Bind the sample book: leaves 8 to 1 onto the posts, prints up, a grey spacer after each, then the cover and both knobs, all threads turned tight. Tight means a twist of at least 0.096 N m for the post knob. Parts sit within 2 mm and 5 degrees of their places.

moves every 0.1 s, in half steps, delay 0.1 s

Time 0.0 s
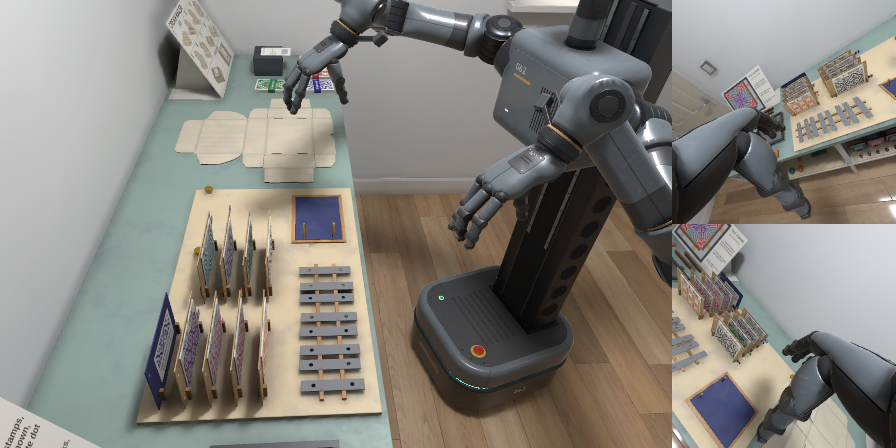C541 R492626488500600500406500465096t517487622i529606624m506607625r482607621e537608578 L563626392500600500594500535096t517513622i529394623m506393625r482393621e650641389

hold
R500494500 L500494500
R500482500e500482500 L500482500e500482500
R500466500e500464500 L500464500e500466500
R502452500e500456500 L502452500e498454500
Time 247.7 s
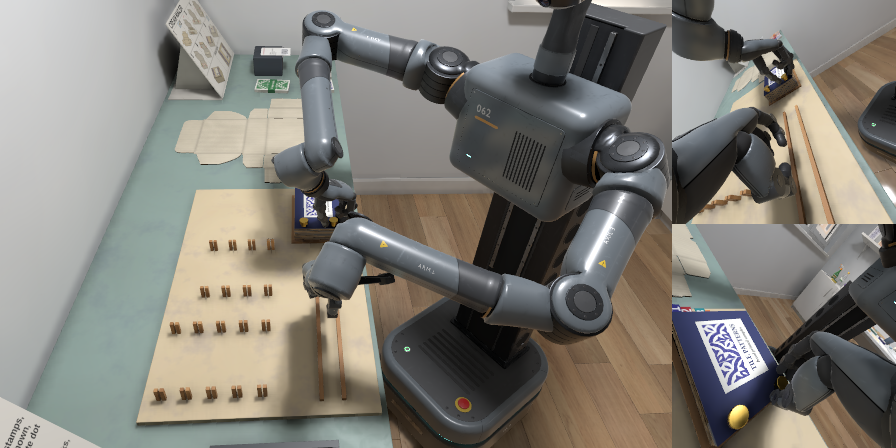C541 R503689466501600500563499578024t517526624i525567625m506567624r487540566e493605525 L501688402501600500527500404012t517474607i526433609m506456574r487460567e591644362

R500500498502390502500
R502500498502390502500e493500470
R502502498500392502500
R502502498500412502500t500506500i499494500m500495500
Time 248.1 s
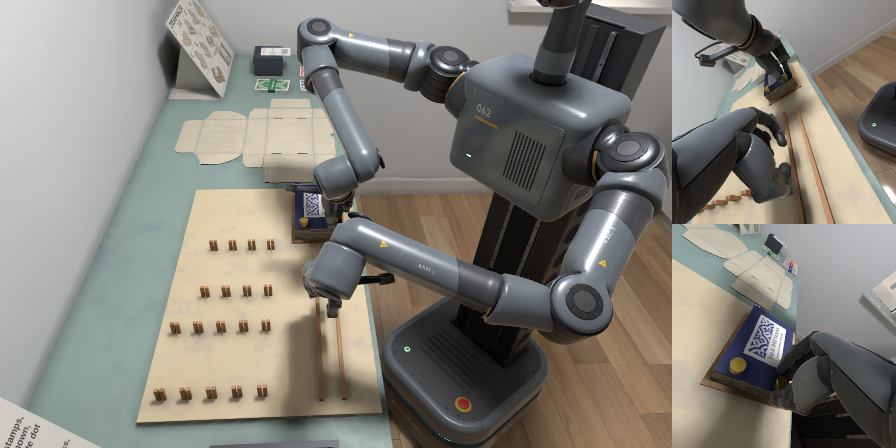C541 R503689465500600501488499599024t517526624i525567625m506567624r487540566e491606518 L501688402501600500527500404012t517474607i526433609m506456574r487460567e591644362

R502500500500448500500
Rt500506499m500495500
R500500500500504502500i500498499m500500499
R500500500500536502500t501508498i500497499m500499499r500500498
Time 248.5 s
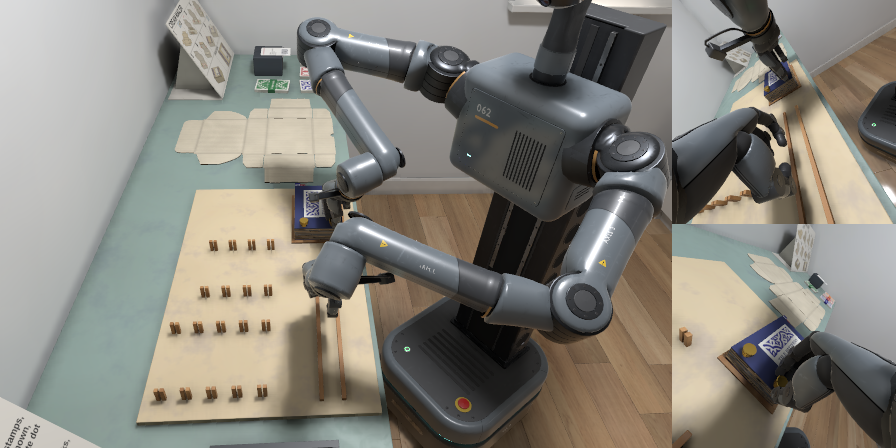C541 R503689465499600501479499598015t517530624i525562625m506562624r487540566e491606518 L501688402501600500527500404012t517474607i526433609m506456574r487460567e591644362

R498500500500574500500t501511497i500495498m500498499r500500497e500496500
R498500502500600500500t502511497m500497499
R500498502500608500500t502511497i500494498r500500497
R500500502500608500500t503511497i499493498m500496499r500500497e508492536
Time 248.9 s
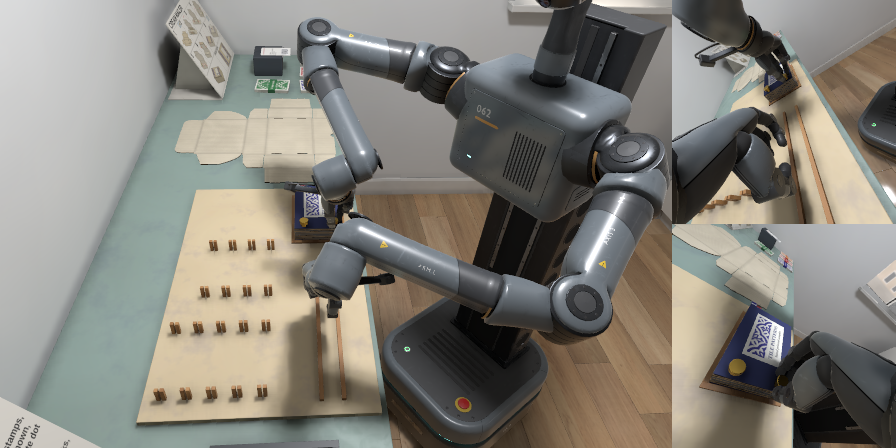C541 R503689465499600501541499591013t516532623i525562624m506562623r487540563e492606520 L501689402501600500527500404012t517474607i526433609m506456574r487460567e591644362

R499500504500608500500
R502498502500610500500r500500497
R502500502500610498500
R499500504498608498500e531482568
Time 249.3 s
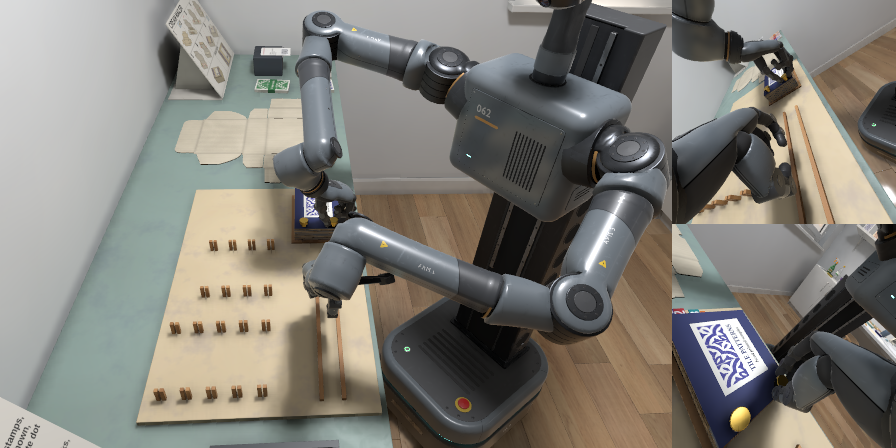C541 R503689466500600502595499531012t517532623i525561624m506561624r487540559e495605531 L501689402501600500527500404012t517474607i526433609m506456574r487460567e591644362

R501500504498608500500t502509497i500495498m500498499r500501498
R502500502500608502500t502509498i500495499
R501500504500608500500m500498499
R501500504498608500500r500501499
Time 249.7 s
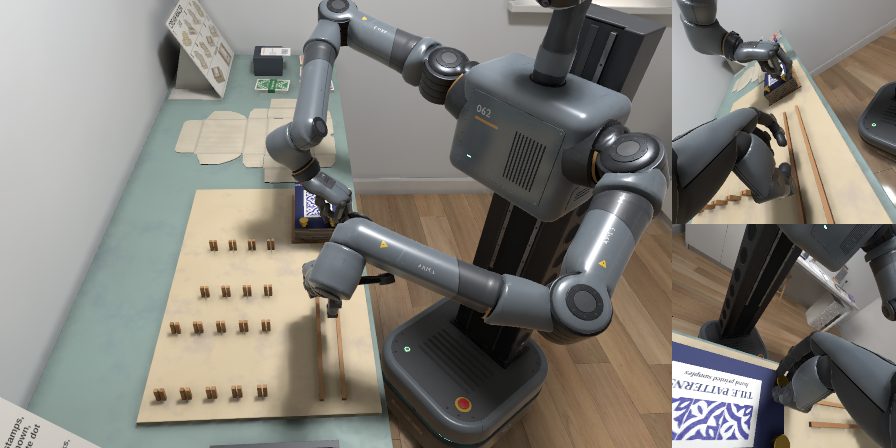C541 R503690466500600501588500452013t516532623i525562625m506561624r487541557e505600547 L501688402501600500527500404012t517474607i526433609m506456574r487460567e591644362

R501502504500608500500
R502500502500588500500t501504499i500497499m500498499
R502500502498552502500t500499500i500499500m500499500r500499501
Rt500498500i500501500m500501500
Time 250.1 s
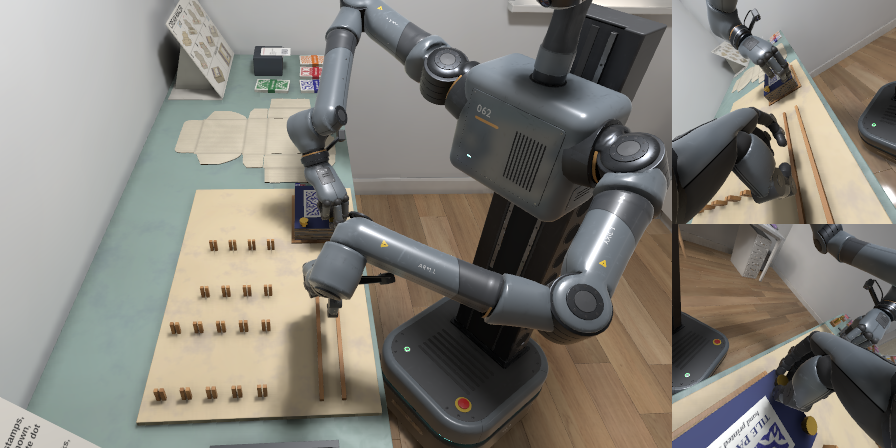C541 R503689467500600501542501409014t516532624i525563625m506562624r487542557e517596558 L501688402501600500527500404012t517474607i526433609m506456574r487460567e591644362

R500498500500494500500t500498500i500501500m500501500
R500498500500464500500t500498500i500502500m500502500
R500500500500424500500t500497500i500502500m500502500
R498500500500400500500t500496500i500503500m500504500e435514437
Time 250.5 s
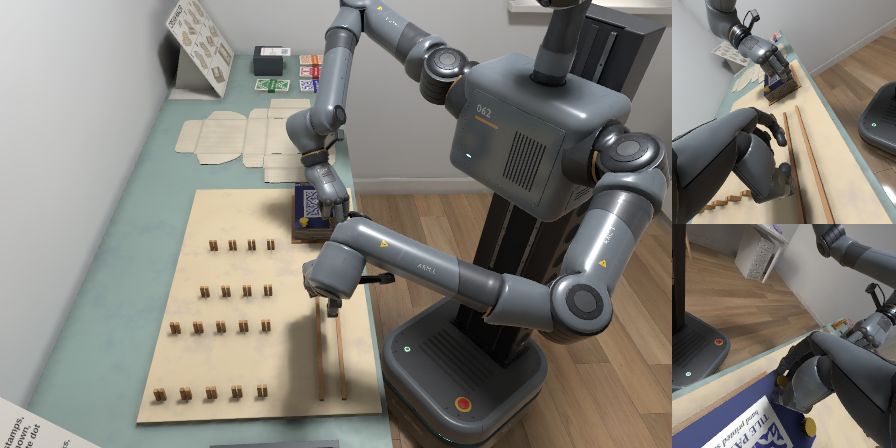C541 R503689467500600501565501424019t516529624i525565625m506565624r487541558e512598554 L501688402501600500527500404012t517474607i526433609m506456574r487460567e591644362

R498500498500392500500
R498498498500390500500r500500502
R502500498502390500500m500499500r500499505
R500500498502392500500t501499500m500499500r500499506
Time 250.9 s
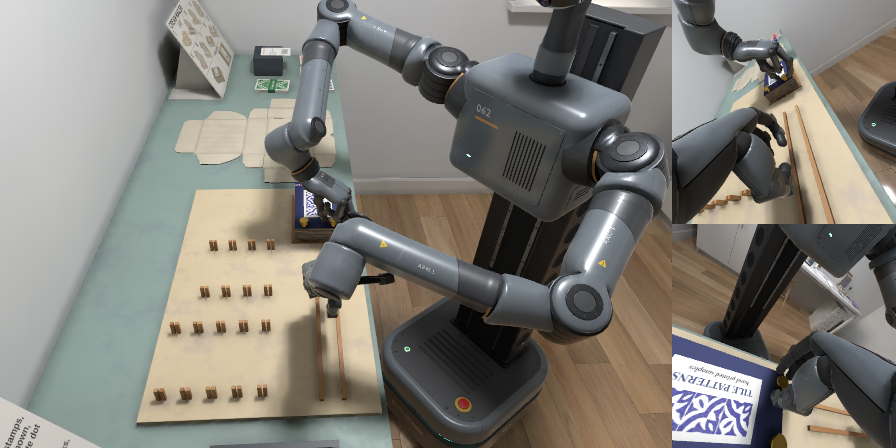C541 R503689466500600500600500496024t516527624i525567625m506567624r487541560e499602539 L501689402501600500527500404012t517474607i526433609m506456574r487460567e591644362

R500500498502392500500i500500499m500500501r500500505e464516425
R500500498502390500500m500501500r500500504
R500500498500390502500
R500500498500390502500e486506451
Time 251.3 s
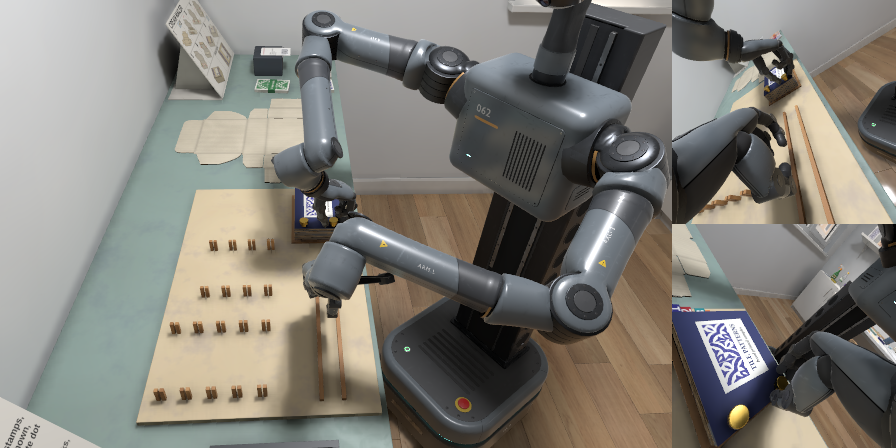C541 R503689466501600500571499571025t517526624i525567624m506567624r487540566e493606525 L501689402501600500527500404012t517474607i526433609m506456574r487460567e591644362

R500500498502390502500
R500500498502390502500
R502502498500392502500e496498485
R502502500500412502500t500505500i500496500m500496500
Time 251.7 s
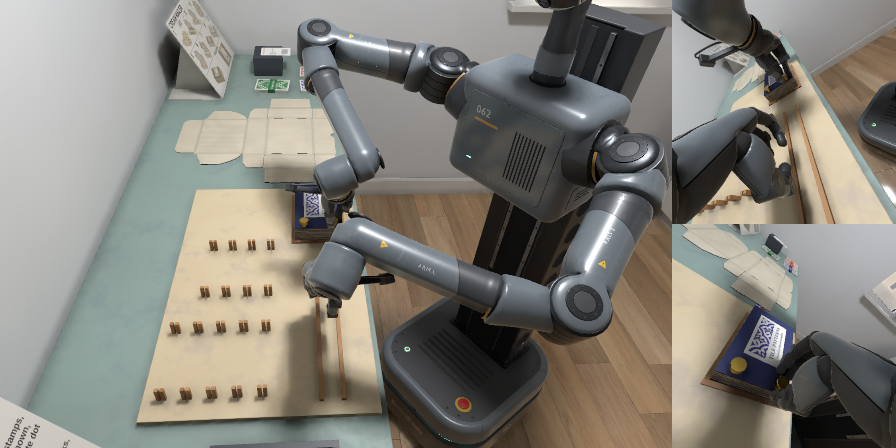C541 R503689465500600501488499599025t517526624i525567624m506568624r487540566e492606518 L501688402501600500527500404012t517474607i526433609m506456574r487460567e591644362

R502500500500448502500
Rt500505500i500496500m500496500
R500500500500504500500t500504500i500496500m500496500
R500500500500536500500t500503499i500499500m500499500
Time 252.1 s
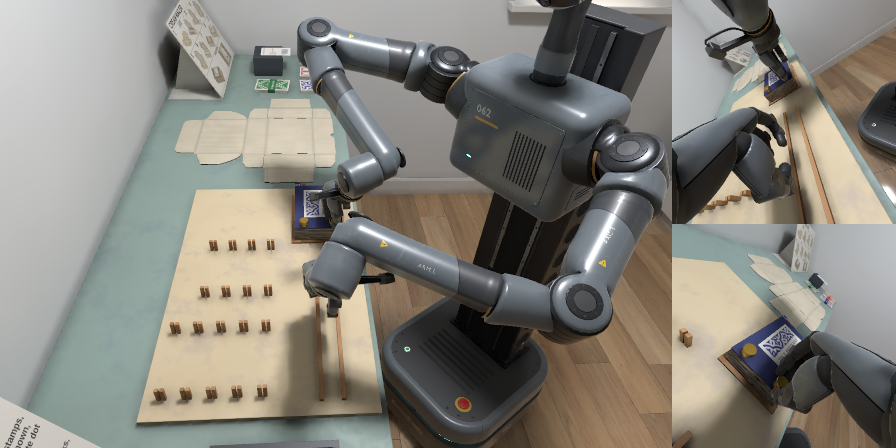C541 R503689465500600501476499597016t517530624i525563624m506563624r487540566e492606519 L501688402501600500527500404012t517474607i526433609m506456574r487460567e591644362

R500500500500574500500t501508497i500498499m500498499r500501498
R498500502500600500500t501511496i500497498m500497498r500500497e501500504
R498500502500608500500t502512496i500496498r500500497
R500500502500608500500i500496499r500500497
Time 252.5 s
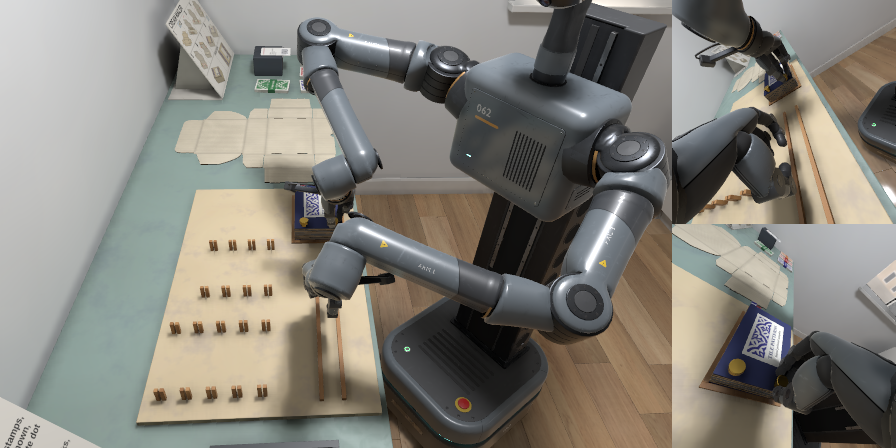C541 R503689465500600501541499591013t516533622i525562624m506562623r487540564e492606520 L501688402501600500527500404012t517474607i526433609m506456574r487460567e591644362

R499500504500608500500t503511497i500494499m500496498r500500497e513492545
R501498504500610500500m500496499r500500497
R502498502500610500500r500500497
R501500504498610500500m500496499
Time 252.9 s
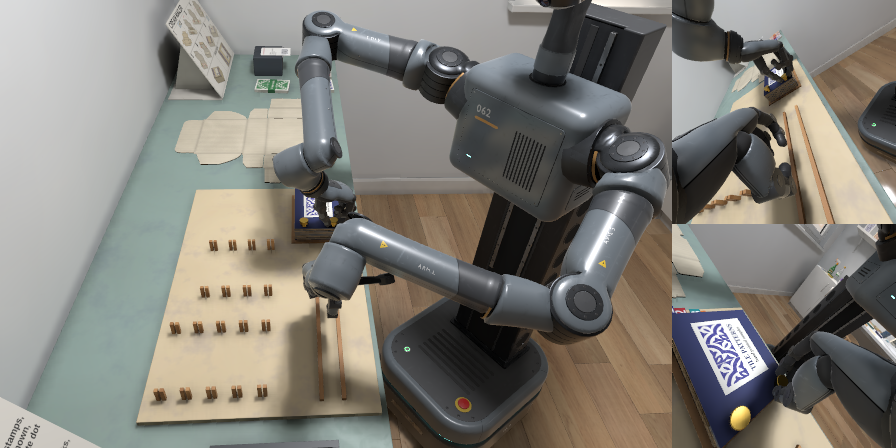C541 R503689466500600502595500532012t516533623i525562624m506561623r487540560e495605531 L501689402501600500527500404012t517474607i526433609m506456574r487460567e591644362

R501500504498610500500t502512497r500501498e541476574
R502500502500608500500
R502500502500608500500
R502502502498610500500t503512497i499494498r500501499
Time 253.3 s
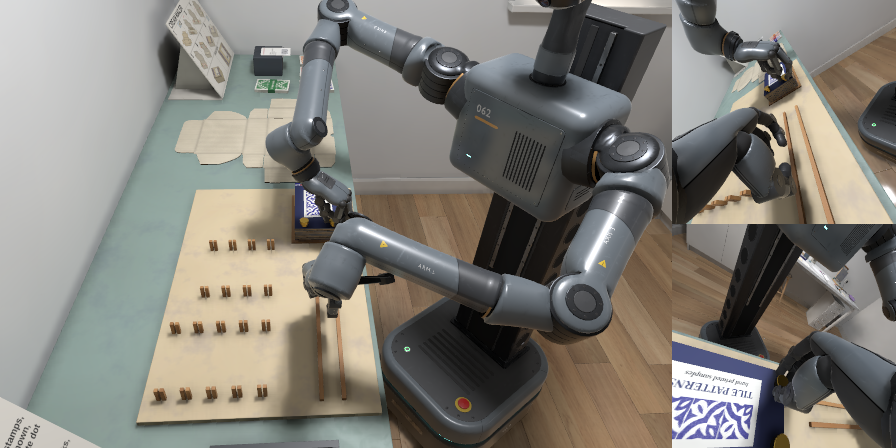C541 R503690466500600502582501443012t516533623i525562624m506561624r487541558e505600547 L501689402501600500527500404012t517474607i526433609m506456574r487460567e591644362

R501502504498610500500
R502502502498588500500t501506498i500497499m500498499
R502502500498552500500t500499500i500499500m500499500r500499501
R500500500500522502500t500498500i500501500m500501500
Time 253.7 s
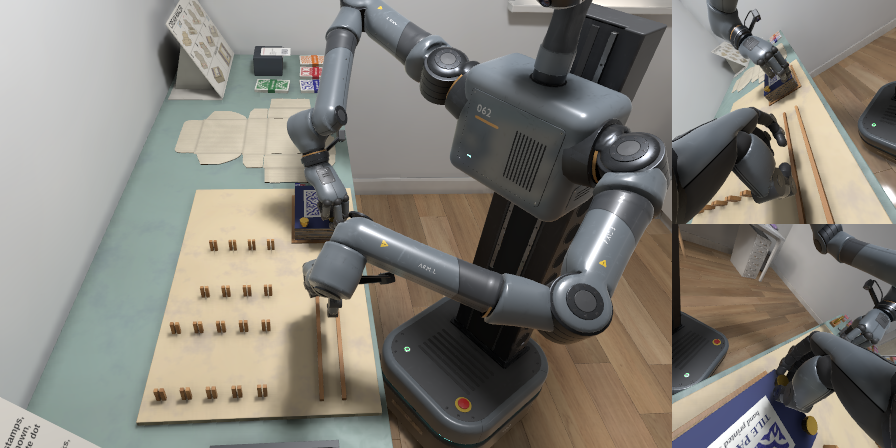C541 R503690467501600501541500409014t515532623i525563624m506562624r487542558e517596558 L501688402501600500527500404012t517474607i526433609m506456574r487460567e591644362

Rt501498500i500502500m500501500
Rt501498500i500502500m500502500
Rt500497500i500502500m500503500
Ri500503500
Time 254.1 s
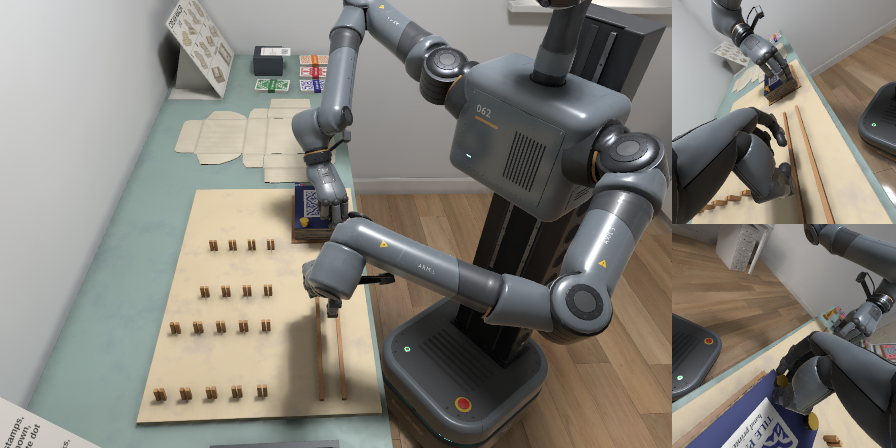C541 R503690467500600501540501408020t516529623i525565624m506565624r487541558e517596559 L501688402501600500527500404012t517474607i526433609m506456574r487460567e591644362

R502500500500496500500i500502500
R500498500500488500500t500499500m500501500r500500503
R498496500500462500500t501498500m500501500r500499506
R498498500500426500500
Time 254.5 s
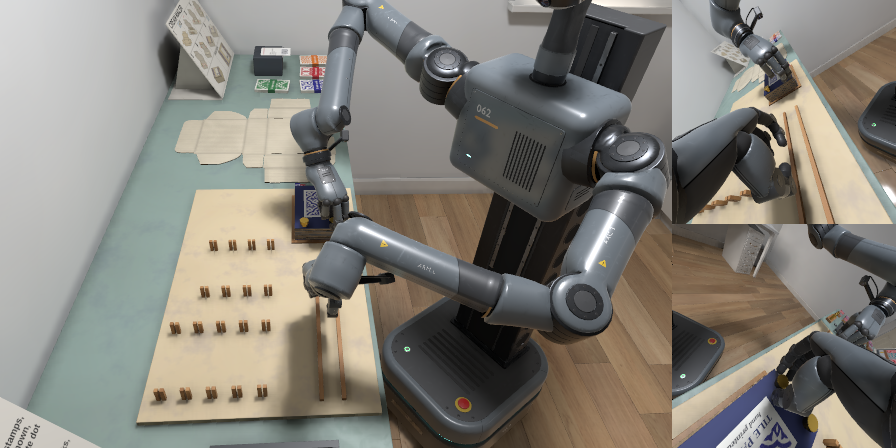C541 R503689467500600501552501415022t516528623i525567624m506566624r487541561e515597557 L501688402501600500527500404012t517474607i526433609m506456574r487460567e591644362

R498498498500400498500m500501500r500500505
R499498496500392498500r500500503e433520426
R501500496500390500500
R500500498500390500500r500500501
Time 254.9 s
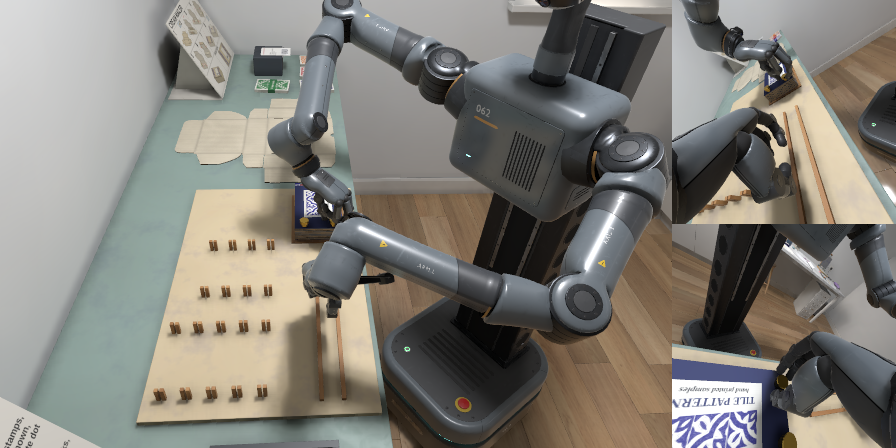C541 R503689466500600500599500486024t517526623i525567624m506567624r487540566e502601543 L501689402501600500527500404012t517474607i526433609m506456574r487460567e591644362

R500500498502390500500e456516424
R500500498502392500500
R500500498502392500500
R500500498502392502500e479510442
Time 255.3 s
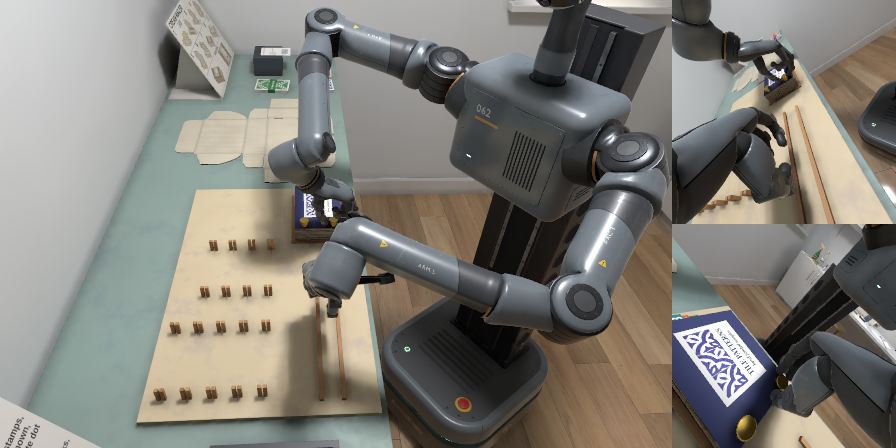C541 R503689466501600500578499563024t517526623i525567624m506567624r487540567e494605528 L501689402501600500527500404012t517474607i526433609m506456574r487460567e591644362

R502500498502390502500
R502500498502390500500e489502458
R502500500500392500500
R502502500500392502500
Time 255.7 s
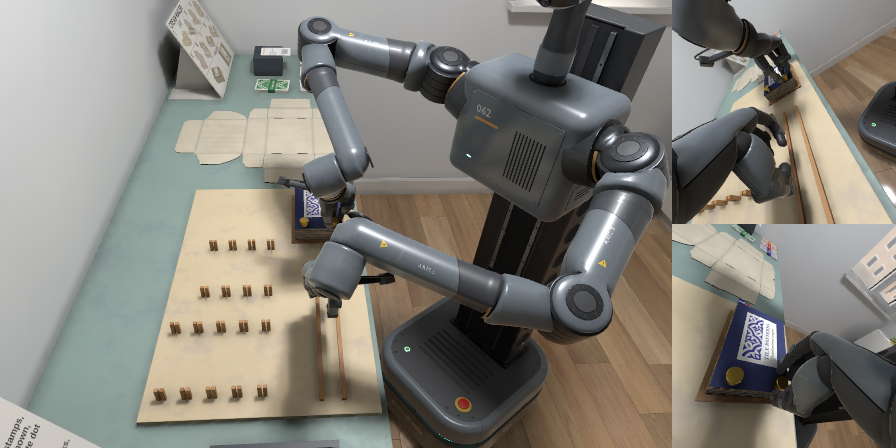C541 R503689466500600501507499600024t517526623i525567624m506567624r487540567e492606519 L501689402501600500527500404012t517474607i526433609m506456574r487460567e591644362

R502502498500410502500t500503500i500496500m500496500
R502500498500446502500
Rt500503500i500496500m500496500
R500500500500504500500t500503500i500496500m500496500
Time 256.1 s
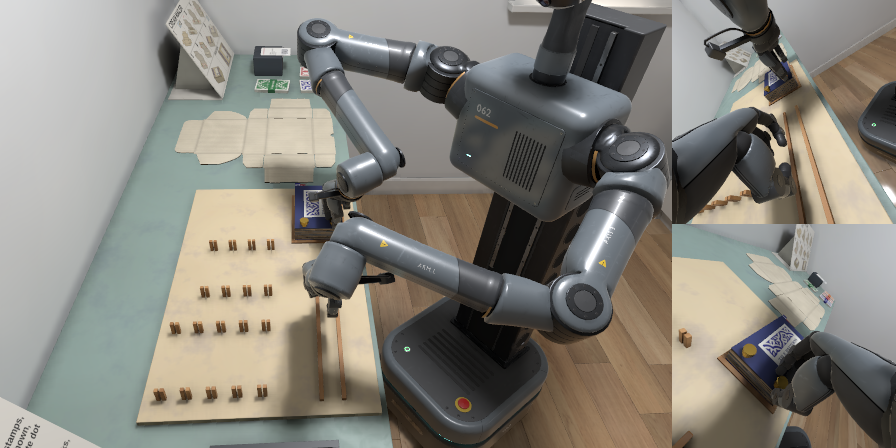C541 R503689465499600501474499597017t517529623i525563624m506563624r487540567e491607519 L501688402501600500527500404012t517474607i526433609m506456574r487460567e591644362

R500500500500536500500e499494492
R500500500500574500500t500503500
R498500500500600500500t500502500
R500500502500606500500t501507498i500496498m500497498r500500498
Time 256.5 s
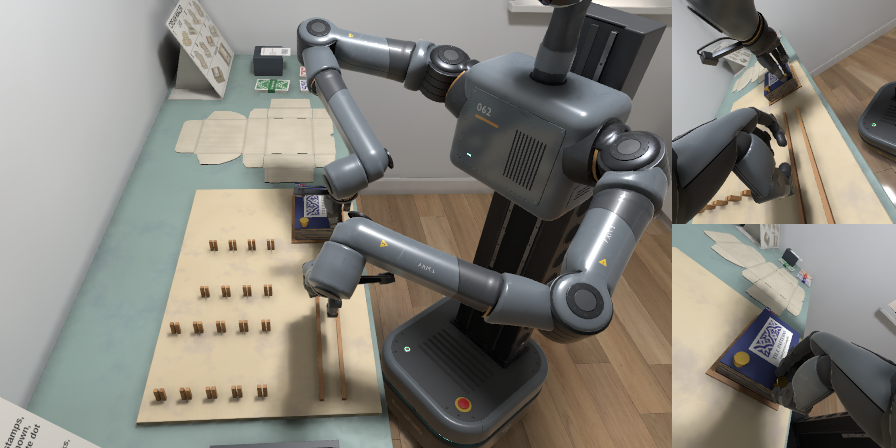C541 R503689466499600501522499598014t516531623i525562625m506562625r487540567e492606519 L501688402501600500527500404012t517474607i526433609m506456574r487460567e591644363

R500500502500608500500t502512497i500494498m500494498r500500497e509492532
R500500502500608500500t502511497m500494498
R500500500500606500500t503512497i500494499m500494498r500500497
R502500500498606498500t503511497m500493497r500500497
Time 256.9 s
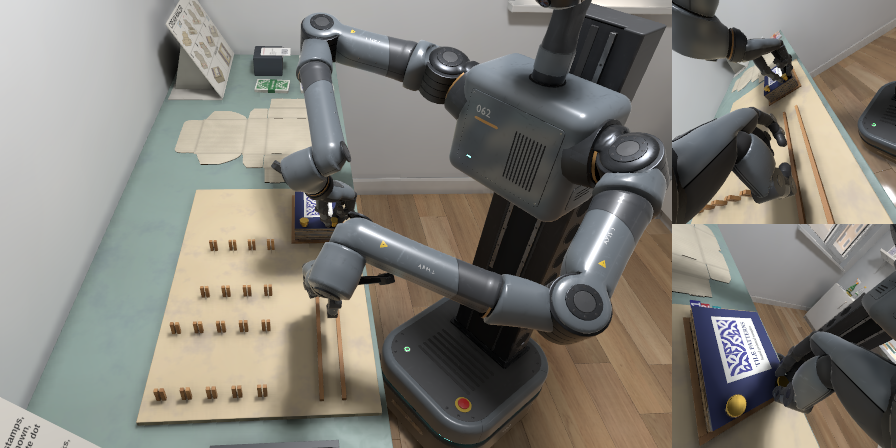C541 R503689466499600502586500551012t515532623i525560624m506561624r487540563e494605528 L501688402501600500527500404012t517474607i526433609m506456574r487460567e591644362

R500500502498606500500t504510497r500500497e530484566
R500500500500606500500t505509498i500496499m500494498r500500497
R500500500500608500500t505508498i500497499m500495498
R500502500498606500500t503507498i500499499m500494498r500501497
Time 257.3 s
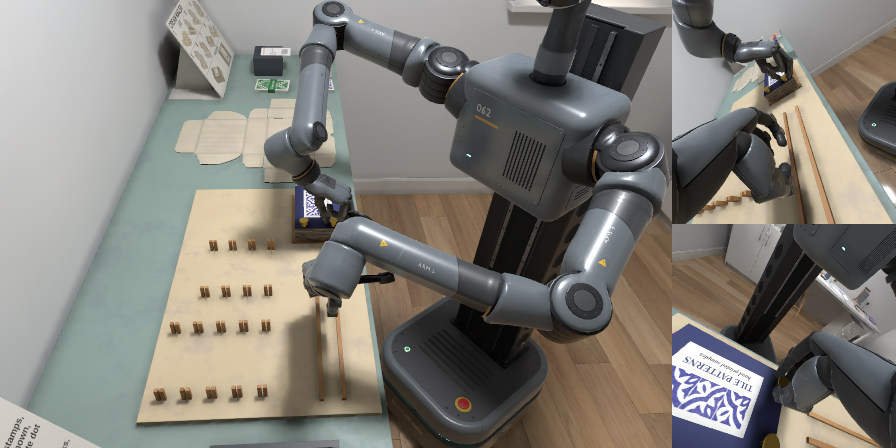C541 R503689467501600502593500463012t517532623i525559624m506562625r487540559e502602543 L501688402501600500527500404012t517474607i526433609m506456574r487460567e591644363

R498502498498586500500t501503499i500499500m500497499r500500499 L500500498
R496500497498550502500t498500500i500500501m500499500r500500501
R498502500500522502500t499499500i500501500m500501500
R498502500t499498500
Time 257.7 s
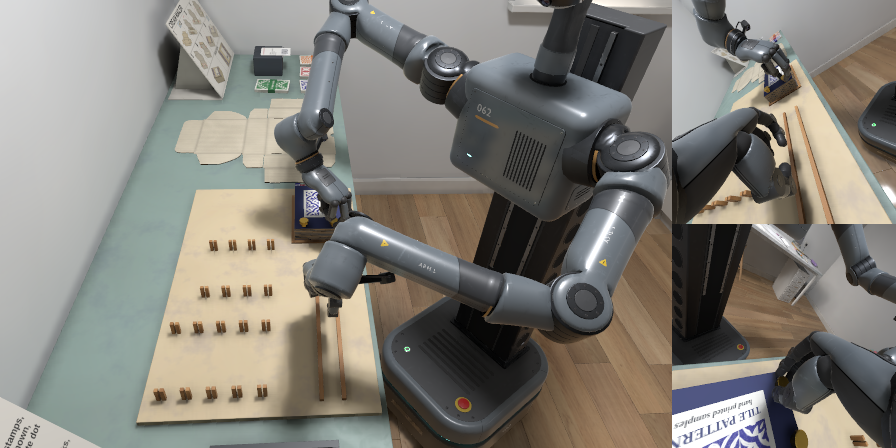C541 R503689467501600501574500433015t516531623i525561625m506563625r487541559e509599552 L501688402501600500527500404012t517474607i526433609m506456574r487460567e591644362

R498502502500500500500t500498500i500501499m500502499r500500501
Rt500497500i500502500m500503500 L500500502
Ri500503500m500504500
hold
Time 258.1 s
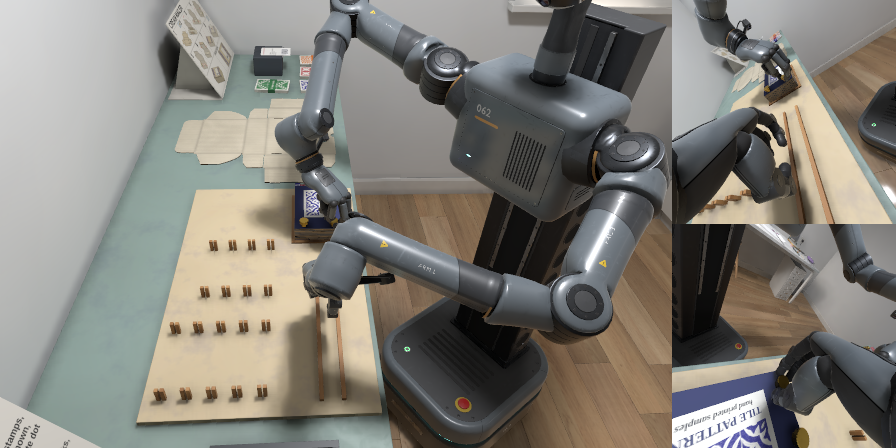C541 R503689467501600501575500433020t516528623i525564625m506566625r487541560e509599552 L501688402501600500527500404012t517474607i526433609m506456574r487460567e591644362

R500500500500494500500i500502500m500501500
R498498500500484500500i500502500r500500501
R498498498500464500500t500499500i500502500r500499504
R500498498500442500500r500499505e466510460
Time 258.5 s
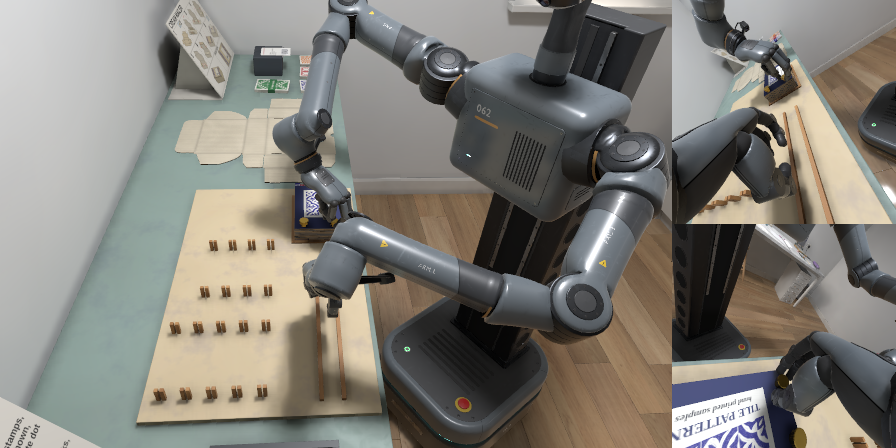C541 R503689467501600501586500450023t516527623i525566624m506567625r487540563e507600549 L501688402501600500527500404012t517474607i526433609m506456574r487460567e591644362

R498500498500428500500t501499500i500501500r500500504
R498500498500424500500t501500500i500499500m500499500r500501503
R500502498500444500500t501504500i500496500m500495500
R502502500500472500500m500495500r500500501
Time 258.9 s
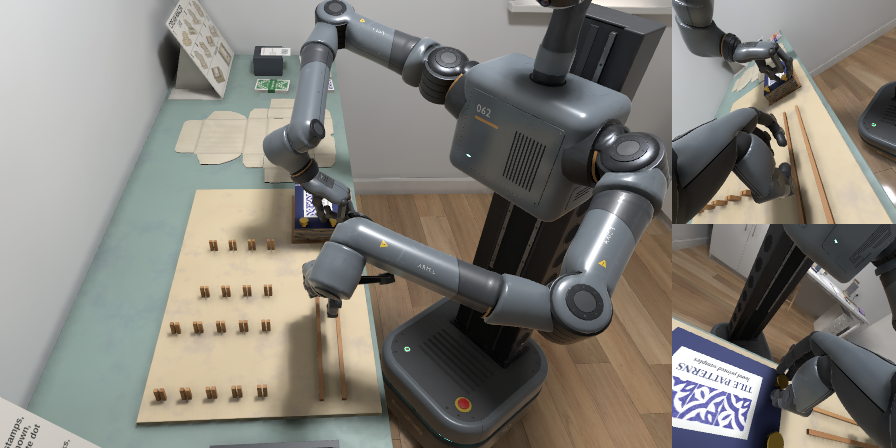C541 R502689466501600500600499494019t517529623i525565625m506564625r487541566e500603540 L501689402501600500527500404012t517474607i526433609m506456574r487460567e591644362

R502502502502486500500i500495500m500495500
R500502500502490500500t500503501i500495500m500495500e494496487
R500502500500496500500i500499500m500500499
R498500500500504500500t500500499i500498499m500498499
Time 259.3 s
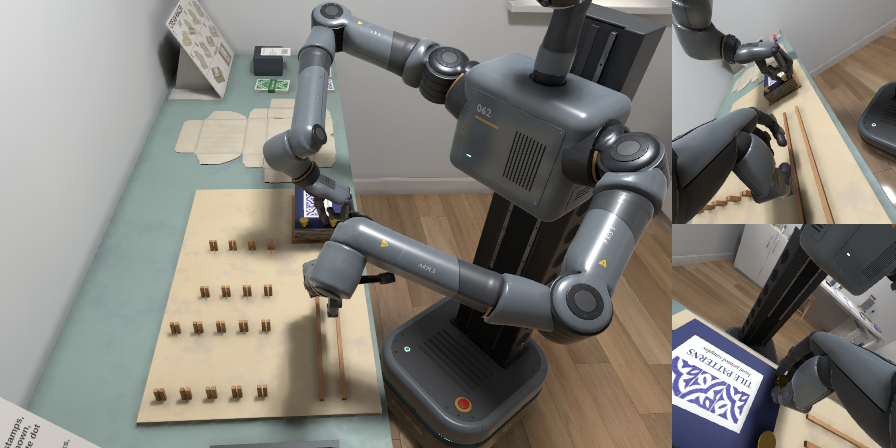C541 R503689466501600501600499499014t517531624i525562625m506562625r487540567e499603537 L501688402501600500527500404012t517474607i526433609m506456574r487460567e591644362

R498502502500510500500t501511496i499493498m500493497r500500498
R500502502500512500500t502519493i499489496m500489496r500500497
R500500500500532502500t502519493i499488496m500488495r500500497
R500500500500560502500t503522492i499488496m500488495r500500497
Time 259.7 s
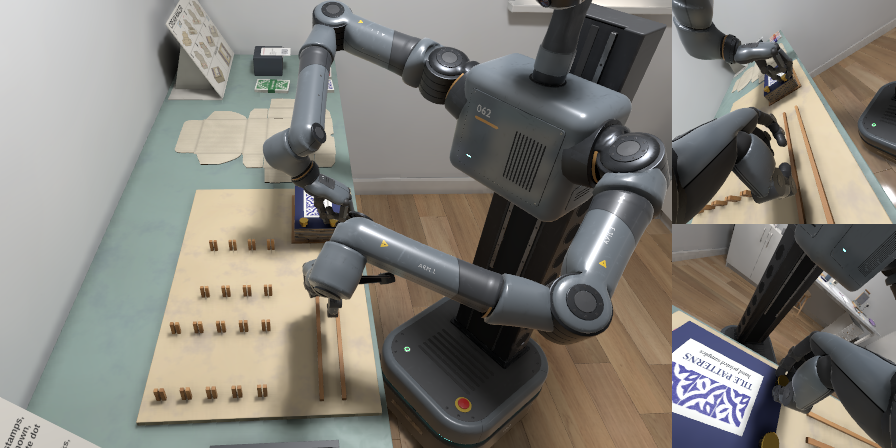C541 R503690466500600501599500486011t516533623i525561624m506561624r487540564e500602540 L501688402501600500527500404012t517474607i526433609m506456574r487460567e591644362

R500500502500580500500t504524490i499487495m500487494r500500497
R498500500500588500500t505525490i499488496m500486494r500500497
R498500500500588500500t508525490i499489496m500485493r500500497
R498500500500584500500
